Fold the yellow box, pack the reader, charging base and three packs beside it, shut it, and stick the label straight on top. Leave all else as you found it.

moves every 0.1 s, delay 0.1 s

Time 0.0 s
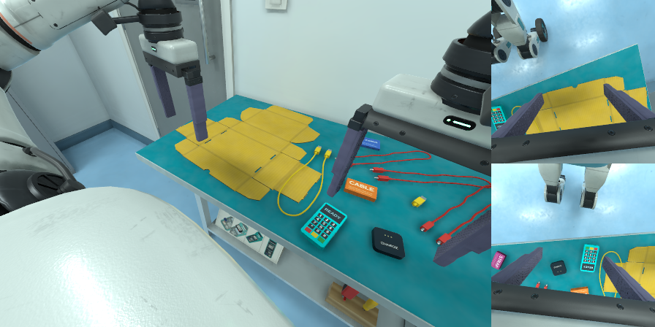C542 R545560290500600500432500573128e590515233 L464561352500600500432500573128e400520324 E547542

hold
R500497500 L500497500
R500491500e500491500 L500491500e500491500
R500483500e500483500 L500483500e500483500
R500477500e500478500 L500477500e500478500
R500474500e499477500 L500474500e501475500
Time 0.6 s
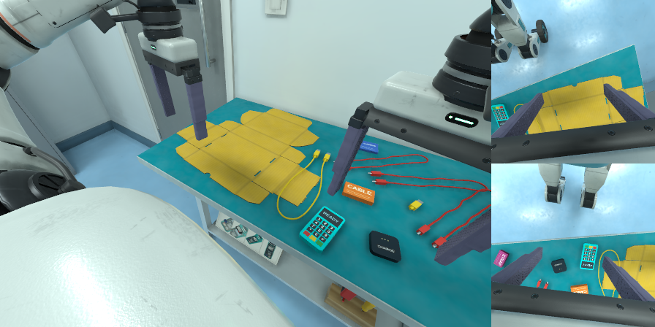C542 R545559290500600500432500573128e590514233 L464560353500600500432500573128e400519324 E547542

R500477500e499478500 L500477500e501477500
R500482500e500481500 L500481500e500481500
R500482500e500481500 L500482500e500481500
R500484500e501482500 L501484500e500483500
R500491500e502487500 L500491500e499489501
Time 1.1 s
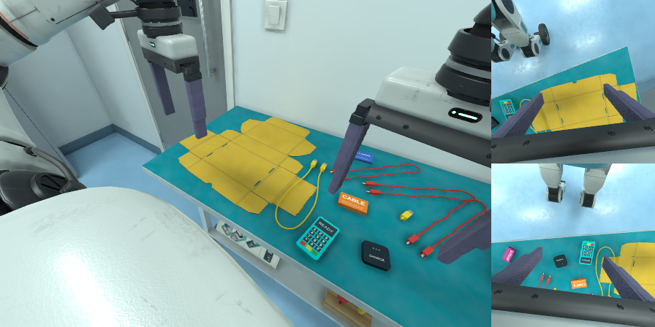C542 R545559290500600500432500573128e590514233 L464559352500600500432500573128e401519324 E547542

Re501496500 Le499497501
R500500500
hold
hold
L500499500
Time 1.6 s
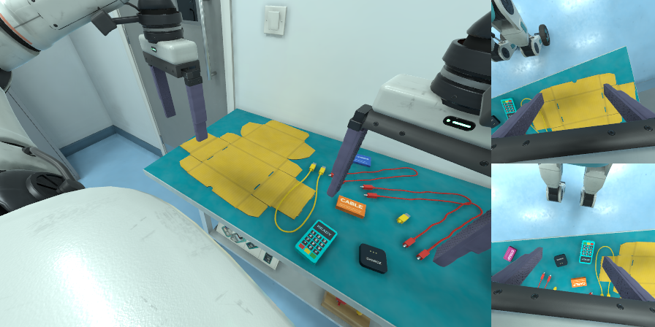C542 R545560290500600500432500573128e590515233 L464561352500600500432500573128e400520324 E547542

B500500502
B500500506
B500500513
B500500520
B500500526
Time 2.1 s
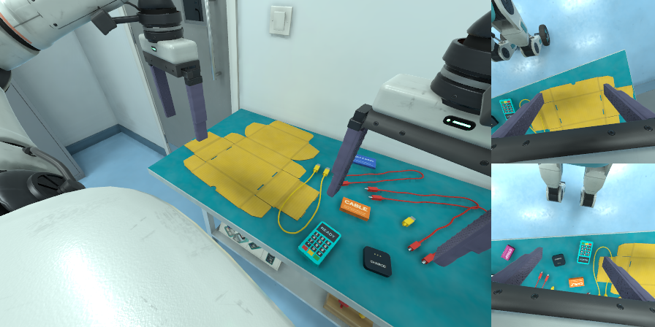C542 R545560290500600500432500573128e590515233 L464561353500600500432500573128e400520324 E547542

B500500531
L499500500 B500500537
B500500543
R499500501 B500500549
B500500554
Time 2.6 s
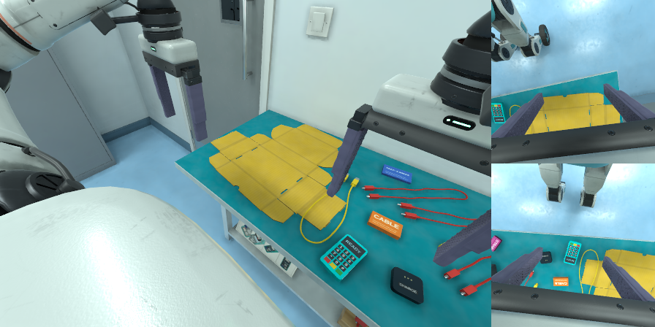C542 R545560290500600500432500573128e590515234 L464561353500600500432500573128e400520324 E547542

B500500559
L499500499 B500500563
B500500567
B500500570
B500500573
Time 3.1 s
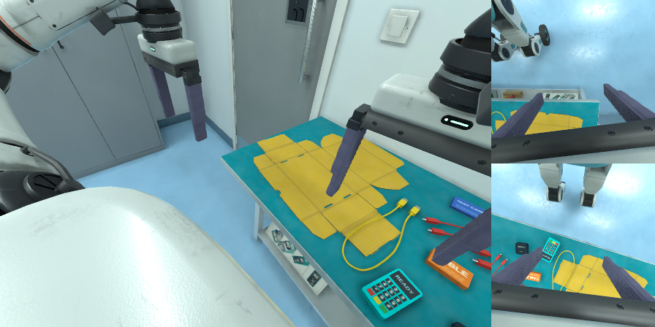C542 R545560290500600500432500573128e590515234 L464561352500600500432500573128e400521324 E547542

B500500576
B500500579
B500500581
B500500582
B500500582
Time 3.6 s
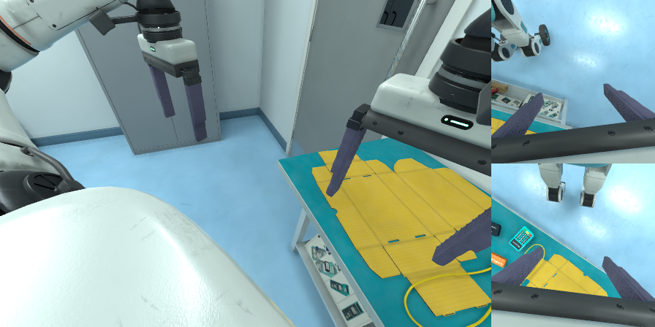C542 R545560290500600500432500573128e590515234 L464561352500600500432500573128e400521324 E547542

B500500582
B500500582
L499500500 B500500582
B500500581
B500500579
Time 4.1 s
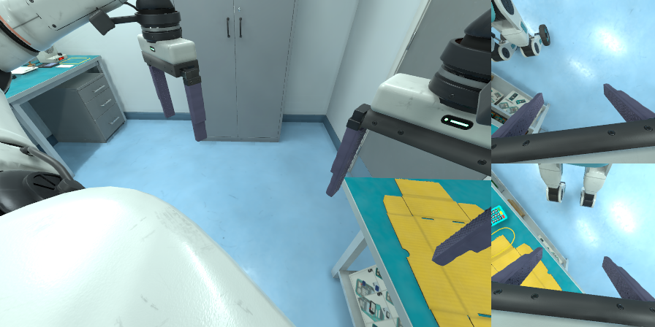C542 R545560290500600500432500573128e590515234 L464561352500600500432500573128e400521324 E547542

B500500577
B500500574
B500500571
B500500567
B500500563
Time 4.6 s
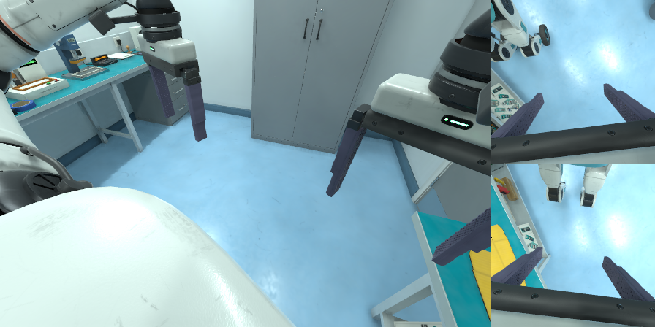C542 R545560290500600500432500573128e590515234 L464561352500600500432500573128e400521324 E547542

L501500500 B500500559
B500500555
B500500550
B500500544
B500500538
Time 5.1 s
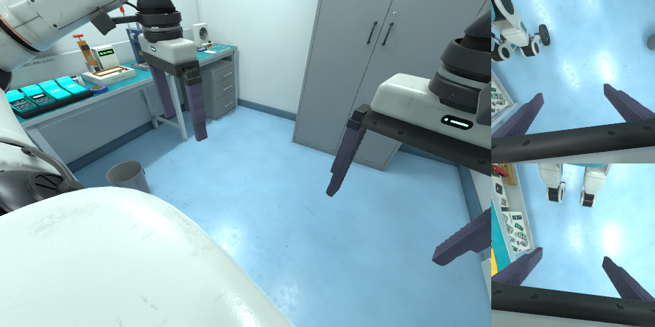C542 R545560290500600500432500573128e590515234 L464561352500600500432500573128e400520324 E547542

B500500532
B500500526
B500500520
R501500499 L501500500 B500500514
B500500508
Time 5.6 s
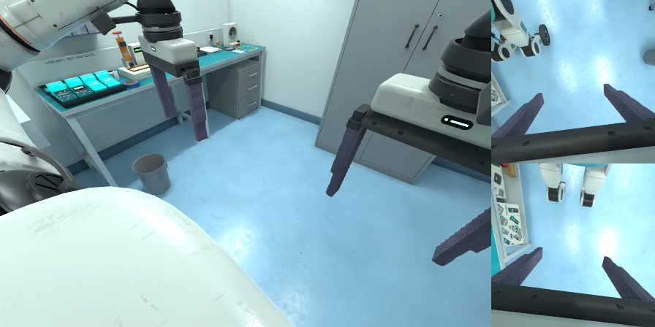C542 R545560290500600500432500573128e590515234 L464561352500600500432500573128e400520324 E547542

B502500503
B508500500
B517500500
B527500500
B536500500
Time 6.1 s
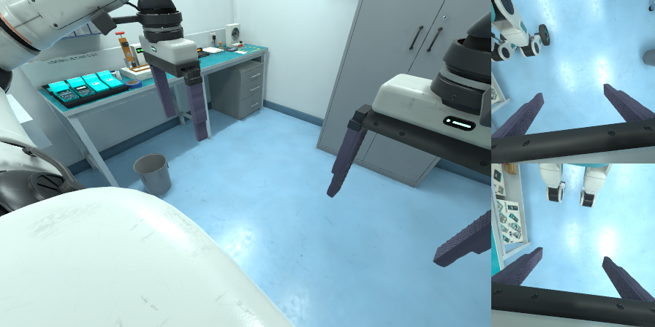C541 R545560290500600500432500573128e591515234 L464561353500600500432500573128e401520324 E547542

B544500500
B550500500
B556500501
B561500501
B564500500
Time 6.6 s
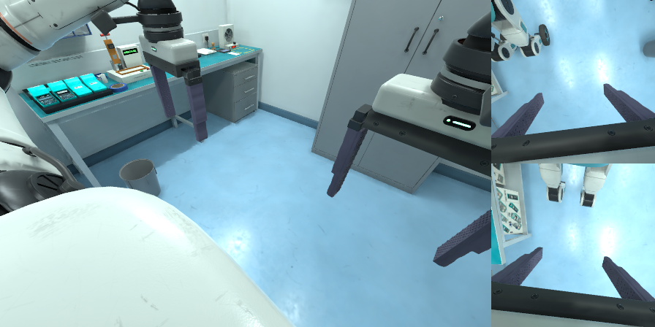C541 R545560290500600500432500573128e590515234 L464561353500600500432500573128e400520324 E547542

B566500500
B567500501
B566500501
B564500500
B560500500
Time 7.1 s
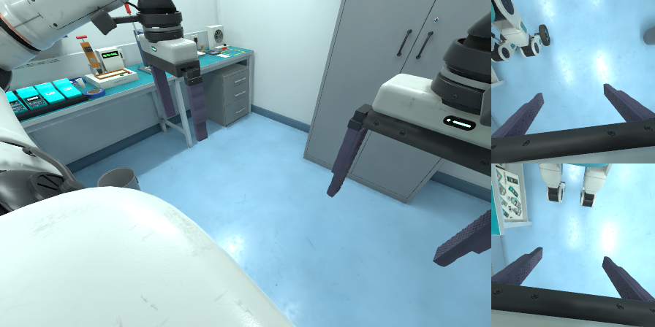C542 R545560290500600500432500573128e590515233 L464561352500600500432500573128e400520324 E547542

B556500500
B550500500
B543500500
B535500501
B527500501
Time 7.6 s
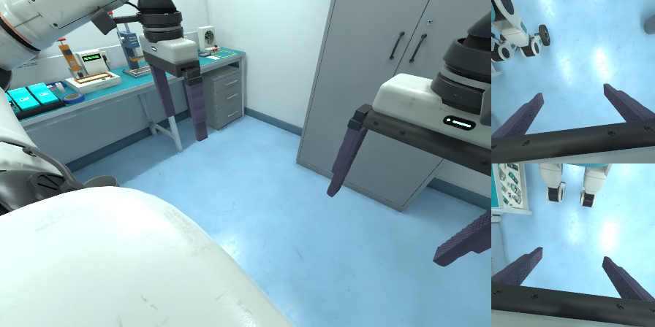C542 R545560290500600500432500573128e590515233 L464561352500600500432500573128e400520324 E547542

B518500500
B508500500
B502500498
B500500492
B501500485
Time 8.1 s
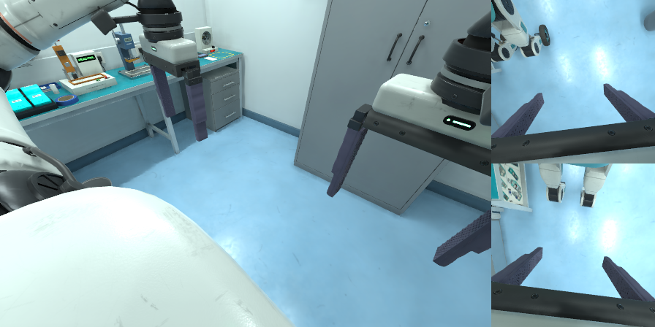C541 R545560290500600500432500573128e591515234 L464561353500600500432500573128e401520324 E547542

B502500479
R501500500 L501500500 B503500472
L501500500 B504500466
B504500460
B505500454
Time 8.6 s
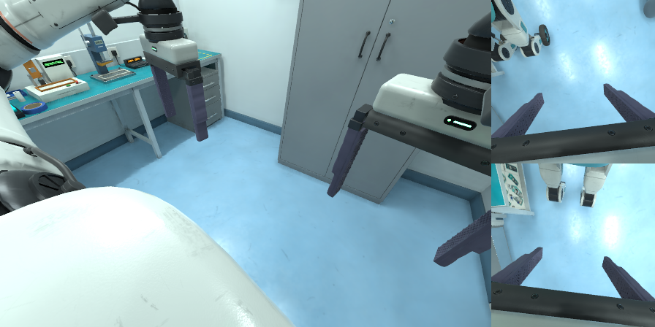C542 R546560290500600500432500573128e590515233 L465561353500600500432500573128e400520324 E547542

B505500448
L501500500 B505500443
R501500499 B506499439
B506499435
L501500500 B506500430
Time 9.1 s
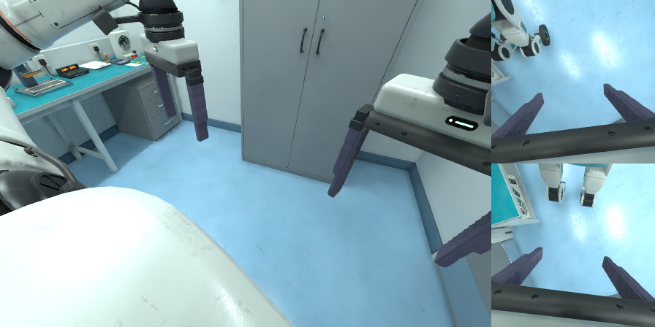C542 R546560289500600500432500573128e591515233 L465561353500600500432500573128e401520324 E547542

B507500427
B507500424
B507499422
B508499420
B508499419
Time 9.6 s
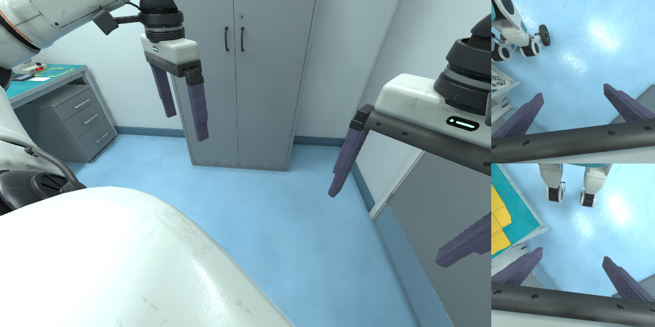C541 R546560289500600500432500573128e591515233 L465561353500600500432500573128e401520324 E547542

B508500418
B507500418
B507499418
B508499419
B508500421
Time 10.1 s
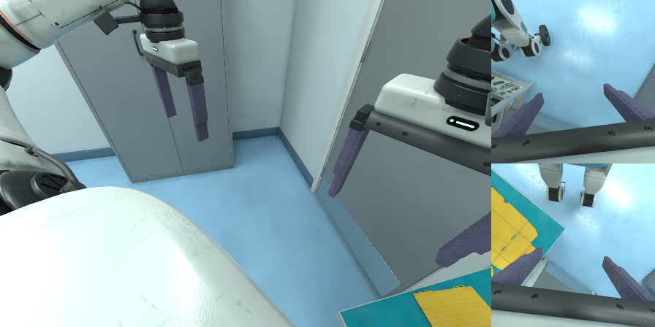C541 R546560290500600500432500573128e591515233 L465561353500600500432500573128e401520324 E547542

B507500423
B507499426
B507499429
B506500432
B505500436
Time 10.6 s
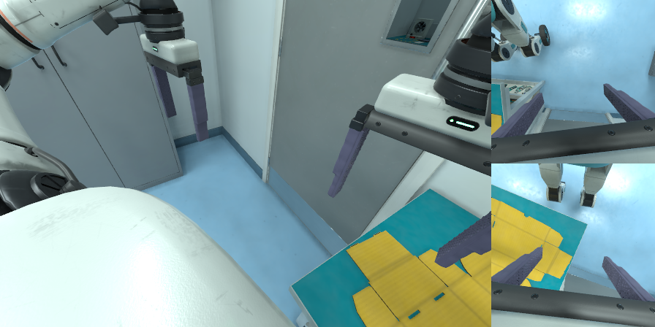C542 R546560289500600500432500573128e590515233 L465561353500600500432500573128e400519324 E547542

B505500441
B505499447
B505500452
R499500500 B504500457
L499500500 B504500463
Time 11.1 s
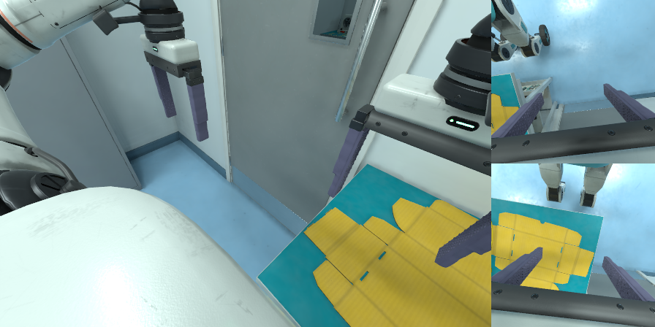C542 R546560289500600500432500573128e590515233 L465561353500600500432500573128e401520324 E547542

B503500470
B502500476
B501500482
R499500501 L499499500 B501500489
hold
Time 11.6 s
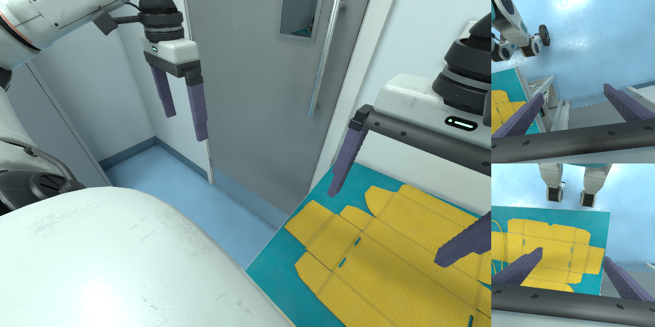C541 R545560290500600500432500573128e590515233 L464561352500600500432500573128e400520324 E547542

hold
hold
hold
hold
E493500
E472502
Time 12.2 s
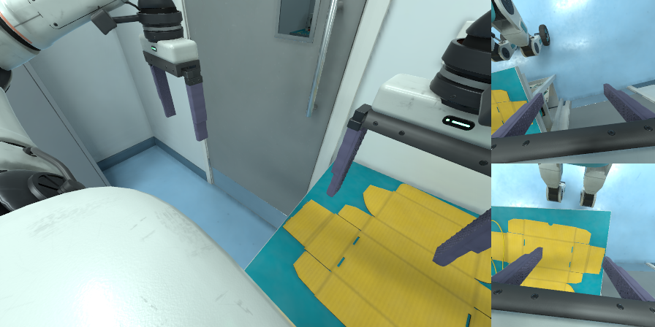C542 R545560290500600500431500573128e590515234 L464561352500600500431500573128e400520323 E547542

E442504
E409506
E382508
E364509
E356509
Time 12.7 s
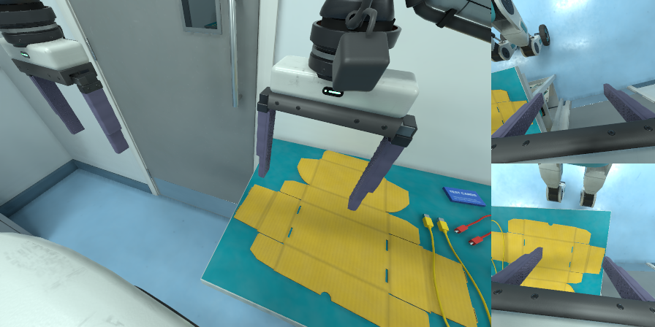C543 R511560305500600500405500531128e577514277 L410560321500600500405500532128e367519266 E518544

E361509
E378508
E405506
E439504
hold
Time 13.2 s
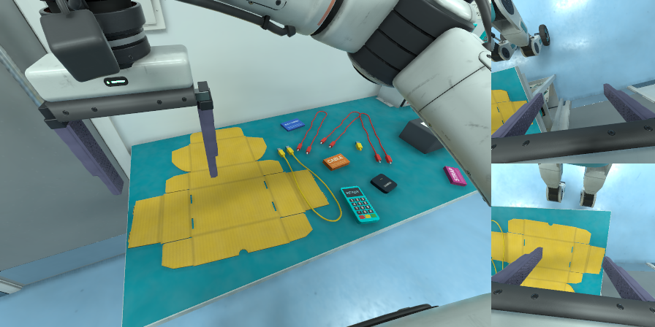C546 R465559298500600500405500470128e535513315 L373559252500600500405500470128e372519182 E482546

hold
hold
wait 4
R500500499
R499501496498500501500
R498502492495501502500e502501501
